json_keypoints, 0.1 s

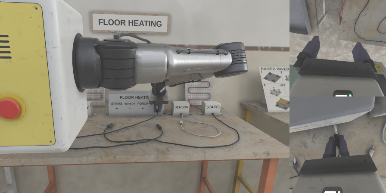R 509 -406 60, 42 0 -91, 0 -100 0, 14. L 363 364 318, 0 0 -100, 0 -100 0, 94. Base. Camera -403 -261 342, 97 -8 -23, -8 -100 2
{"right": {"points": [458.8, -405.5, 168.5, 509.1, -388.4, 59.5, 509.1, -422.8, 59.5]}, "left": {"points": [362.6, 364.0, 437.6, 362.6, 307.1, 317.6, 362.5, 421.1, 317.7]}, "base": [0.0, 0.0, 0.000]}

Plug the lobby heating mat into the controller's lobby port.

{"right": {"points": [467.8, -405.3, 169.4, 518.3, -395.5, 60.5, 518.3, -415.5, 60.5]}, "left": {"points": [362.9, 364.0, 437.8, 363.0, 307.0, 317.7, 362.8, 421.0, 317.8]}, "base": [0.0, 0.1, 0.000]}
